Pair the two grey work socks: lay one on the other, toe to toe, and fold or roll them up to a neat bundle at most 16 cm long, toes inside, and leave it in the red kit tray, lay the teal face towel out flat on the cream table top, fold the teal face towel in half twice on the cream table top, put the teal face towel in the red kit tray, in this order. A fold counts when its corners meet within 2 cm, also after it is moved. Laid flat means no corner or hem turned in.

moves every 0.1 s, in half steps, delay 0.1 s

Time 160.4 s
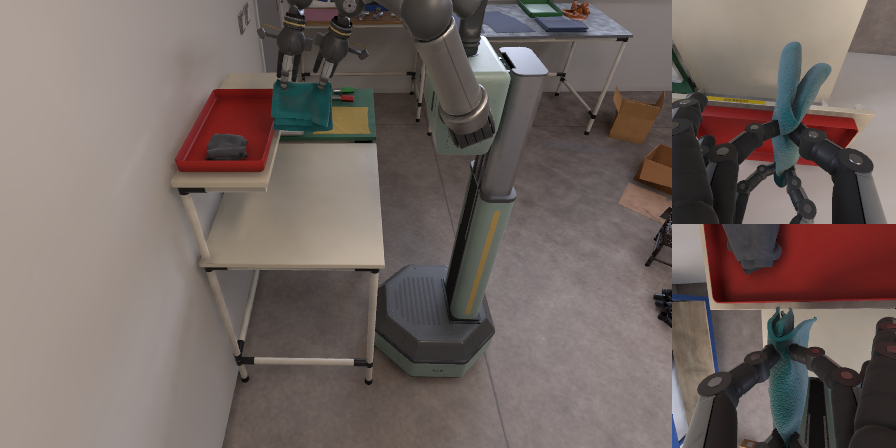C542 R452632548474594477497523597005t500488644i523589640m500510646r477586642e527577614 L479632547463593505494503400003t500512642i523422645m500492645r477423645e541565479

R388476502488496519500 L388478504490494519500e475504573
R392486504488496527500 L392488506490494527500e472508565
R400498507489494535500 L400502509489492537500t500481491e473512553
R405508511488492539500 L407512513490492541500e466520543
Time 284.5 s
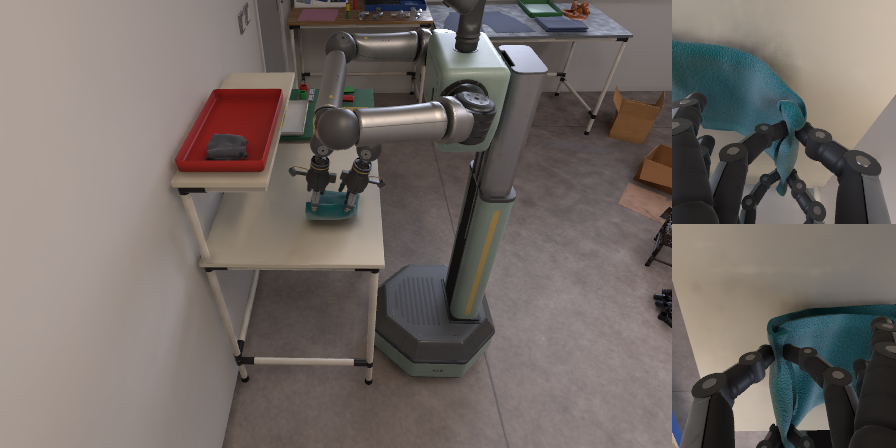C542 R476729534484599497503503600003t500483644i523585642m500504646r477578645e502624601 L503730532470595504495502400002t500519643i523422645m500500645r477422645e500622474

R504410522 L504410522e526402518
R502408518498500500500 L502408518498500498500e531404505
R503414512 L503414510498500496500e533426491
R502418502 L502418504499498494500
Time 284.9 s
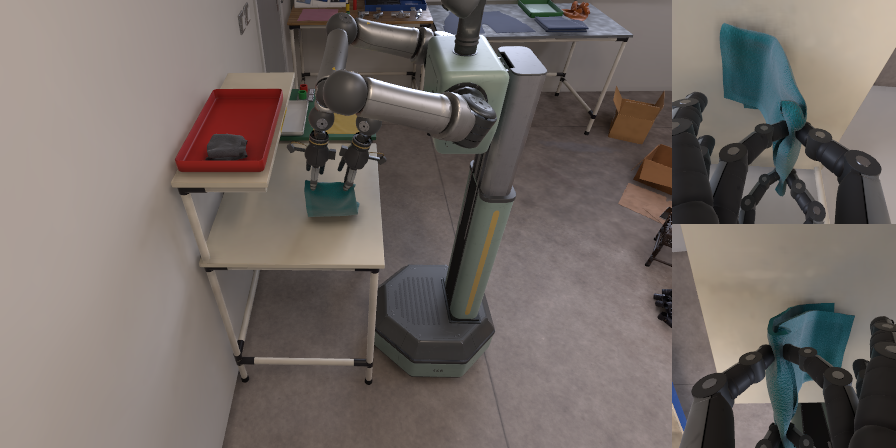C542 R476710538484599496503505600003t500483644i523585642m500504646r477578645e504613608 L503710537471596502495501400002t500519643i523422645m500500645r477422645e506603475

R501422494e520448496 L499424494499498494500
R501430484e527442484 L499430484499500494500
R500432476e526450476 L500432476497500492500e546456456
R501442472 L501442472497500492500e551454459
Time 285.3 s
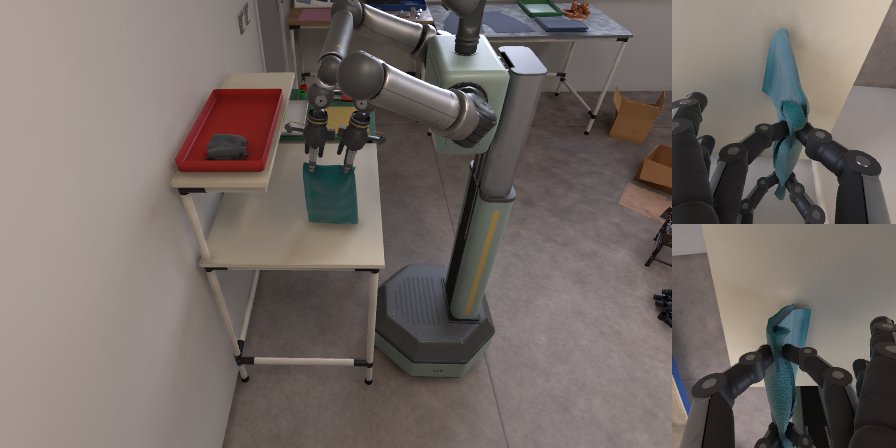C542 R476694535484599496503505600003t500483644i523585642m500504646r477578645e509601605 L503694534476597501496500400002t500519643i523422645m500500645r477422645e515593466

R501450472 L500448474499500494500e544468458
R502460476e520474472 L500458478500500496500
R500468482e522470476 L500472482500500496500
R501482492e515482487 L501486492e524480494
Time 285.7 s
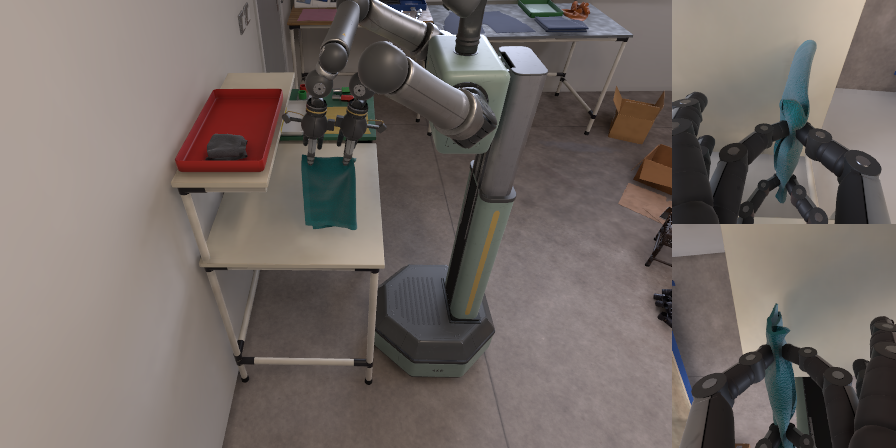C542 R475684529485599496503505600003t500483644i523585642m500504646r477578645e514595599 L503684528480598501495500400002t500519643i523422645m500500645r477422645e523588459

Le529460513
R502498504 L502498504e532454521
Le534456523
L502498502500498500500e536458525
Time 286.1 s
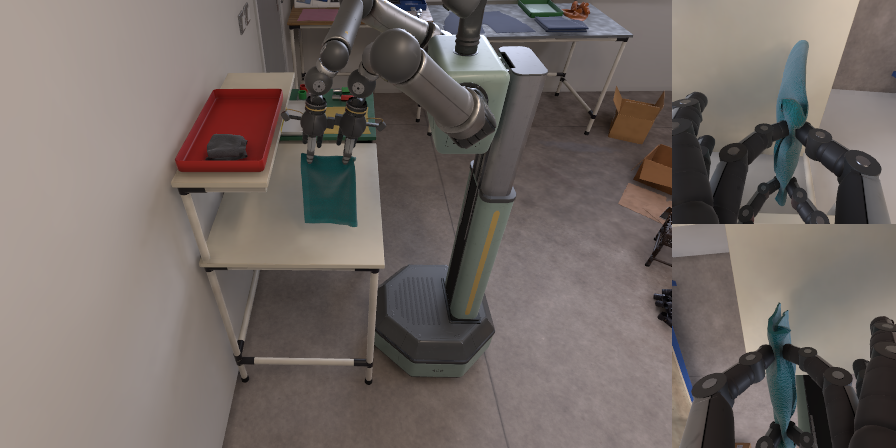C542 R475682529485599496503505600003t500483644i523585642m500504646r477578645e514594598 L502683528481598501495500400002t500519643i523422645m500500645r477422645e530579462

Le537460527
R502494498 L502494498e530468519
R502490498 L502490496500500498500e523480508
R502492498 L502492498e512490501
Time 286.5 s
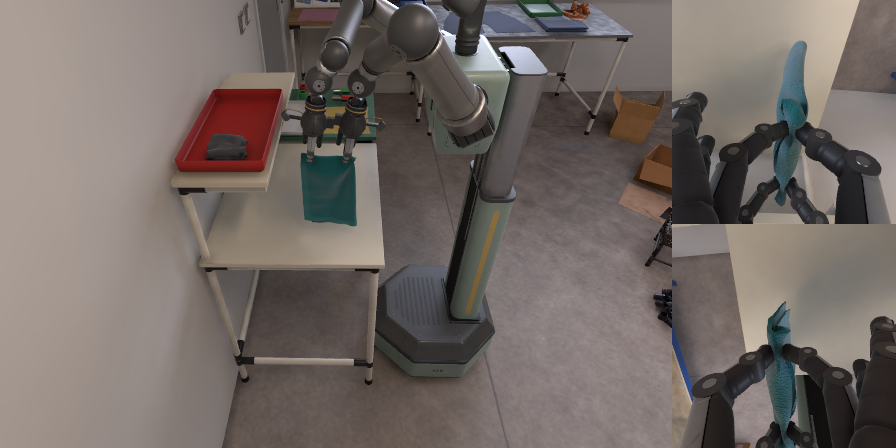C542 R475682528485599496503505600003t500483644i523585642m500504646r477578645e515594598 L502683527481598501496500400002t500519643i523422645m500500645r477422645e537571466

R502496500 L502496500
hold
hold
hold
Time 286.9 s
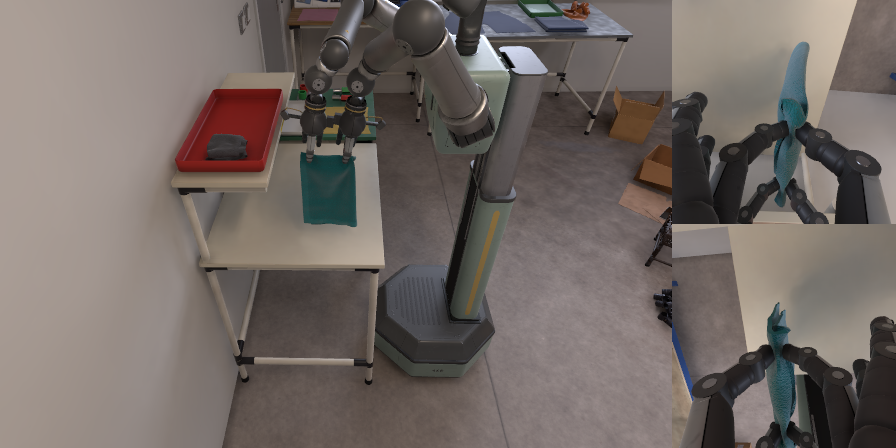C542 R475681527485599496503505600003t500483644i523585642m500504646r477578645e515594598 L502682527482598501496500400002t500519643i523422645m500500645r477422645e538571466

hold
L504498502
hold
hold
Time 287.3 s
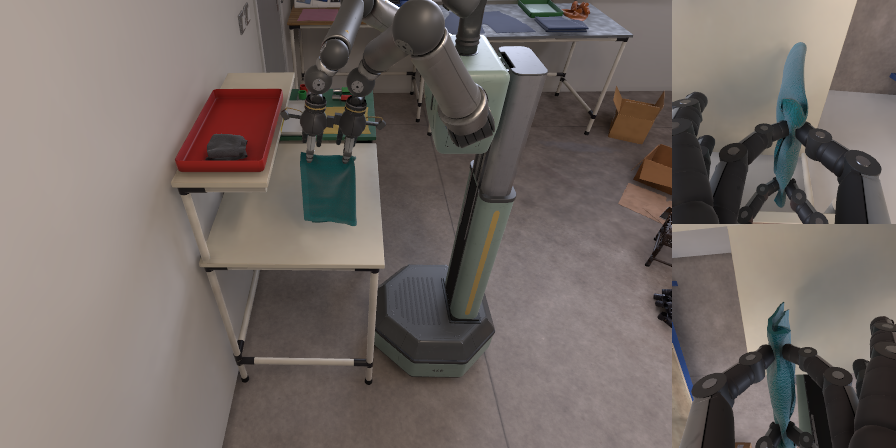C542 R475681527485599496503505600003t500483644i523585642m500504646r477578645e515594598 L502682527482598501496500400002t500519643i523422645m500500645r477422645e538571466

hold
hold
hold
hold
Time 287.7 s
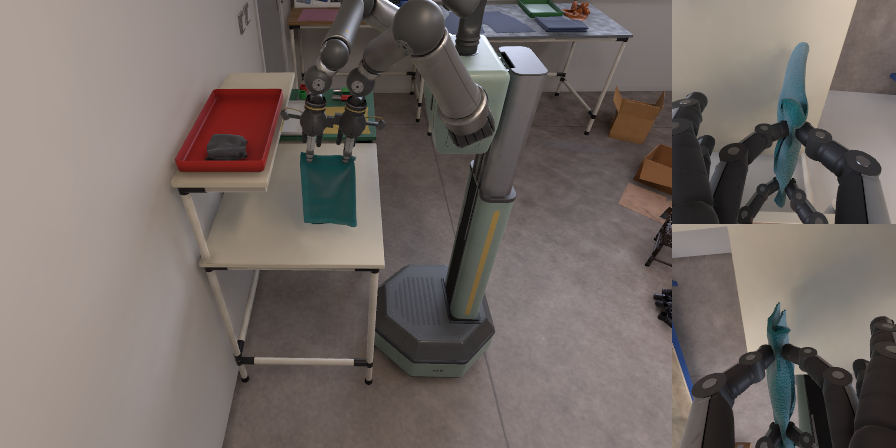C542 R475681527485599496503505600003t500483644i523585642m500504646r477578645e515594598 L502682527482598501496500400002t500519643i523422645m500500645r477422645e538571466

hold
hold
hold
hold
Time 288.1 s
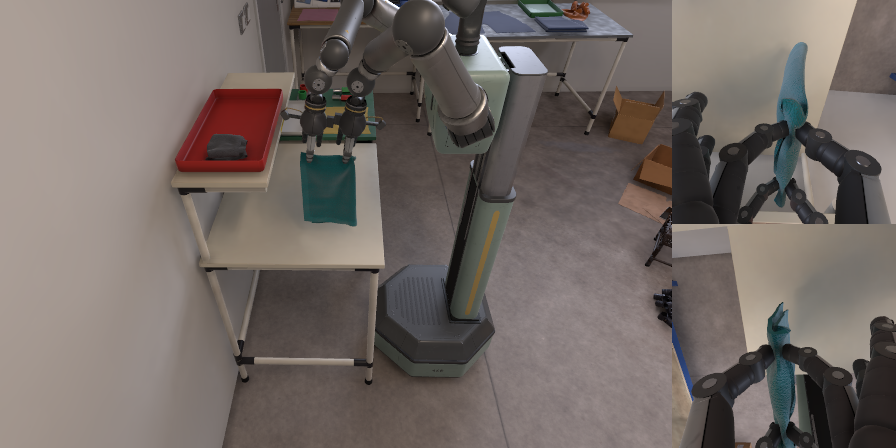C542 R475681527485599496503505600003t500483644i523585642m500504646r477578645e515594598 L502682527482598501496500400002t500519643i523422645m500500645r477422645e538571466

R503502506 L503502506
R503510512 L503508512500500502500e476512504
R504520522 L504520522500500504500e461522512
R503528532 L503530532501500506500e457520530
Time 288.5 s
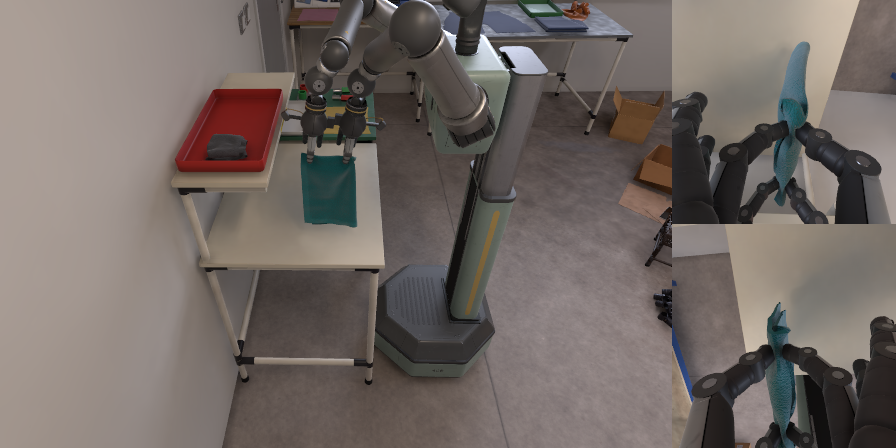C542 R475684530484599496503505600003t500483644i523585642m500504646r477578645e514595600 L503684529480598501496500400002t500519643i523422645m500500645r477422645e534573467

R504538544 L504538544501500508500
R503542554 L507542554501500510500
R506542564 L508544564501502510500
R506540568 L506540568501502510500
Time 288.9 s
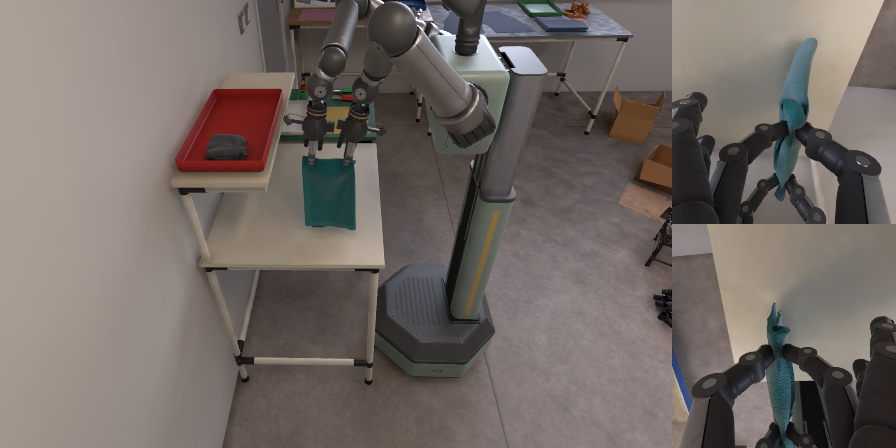C542 R476693540484599496503505600003t500483644i523585642m500504646r477578645e510598610 L503694540474597501496500400002t500519643i523422645m500500645r477422645e524576482

R507536572 L507536572503500508500e468516591
R505534576502500500500 L507536574503500506500e474520591
R505538576504500500500 L507538574502500504500e474528587
R505542572 L505542574504502502500e475534581
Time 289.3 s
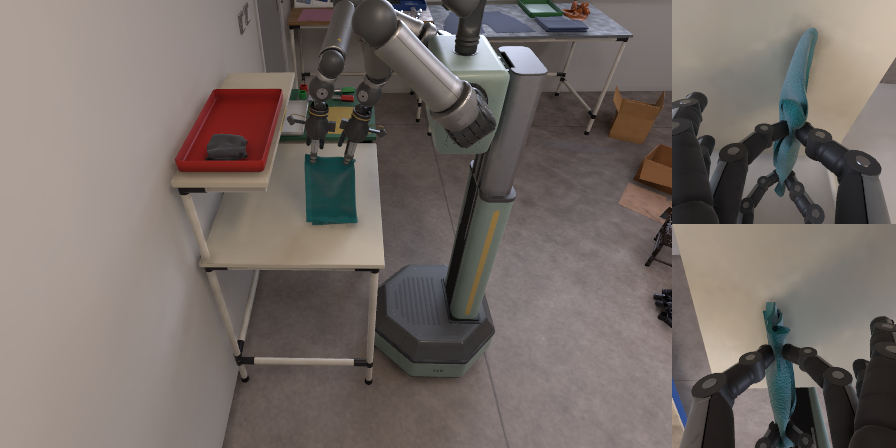C542 R477701556485599497503504600003t500483644i523585642m500504646r477578645e509601623 L504702555470595502496501400002t500519643i523422645m500500645r477422645e518580502

R505548572504500500500 L505548572504502502500
R504552570 L504552570
R506556568504500502500 L506556568504502502500
R506558568504500502500 L506558568506502499500e471566557
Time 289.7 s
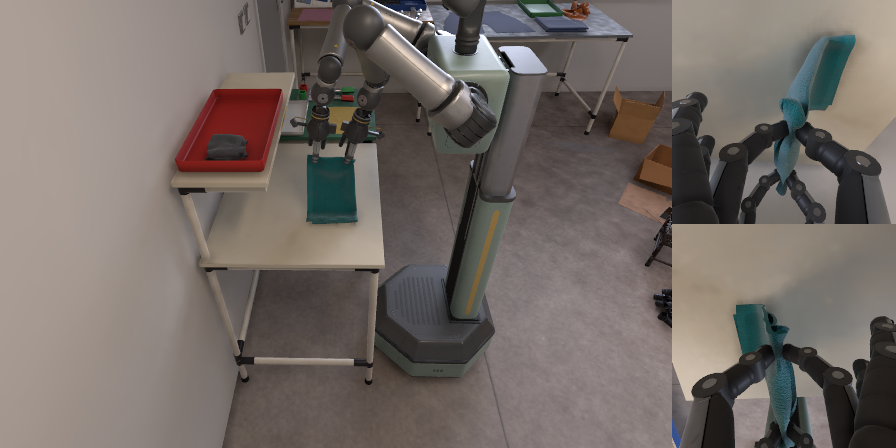C542 R477713572484599499503501600003t500483644i523585642m500504646r477578645e508607634 L504714571470595505495503400002t500519643i523422645m500500645r477422645e514590520

R506560564506502499500 L506560564506502499500e457590538
R503562560506502499500 L505562560506502501500e450612525
R503566558506500499500m500465475 L503566558506502501500e451624515
R503568556506500499500 L505568558508502499500e468616521
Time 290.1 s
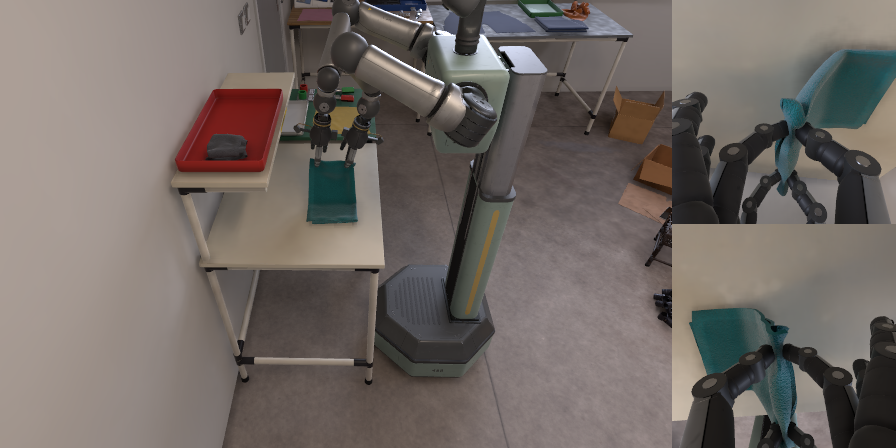C542 R478727586485599503504498600003t500483644i523585642m500504646r477578645e508614641 L505728585470595509494507400002t500519643i523422645m500500645r477422645e505612527

R505564554508502501500e494552527 L505566556508502501500e480604520
R505560552508502501500e497558528 L507560554508502501500e485600513
R505556550508500499500e499564532 L507556550508502501500e492600505
R504550546508500499500e500552524 L504550546510504501500e494594501
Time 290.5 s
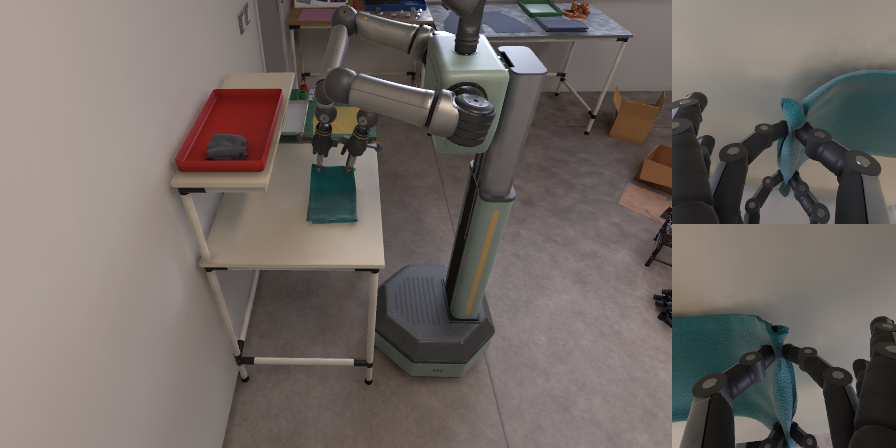C542 R478741598485599509505492600003t500483644i523585642m500504647r477578645e507626647 L506742597471595514492512401002t500519643i523422645m500500646r477422645e502635531

R503540538508502501500t500523489e499536512 L503540538508504499500m500533476e496570498
R503530530508502501500 L503530530508502499500e502550500
R504518520 L504518522e500538496
R503510512504500500500 L505510512504500502500t500480491e499530494
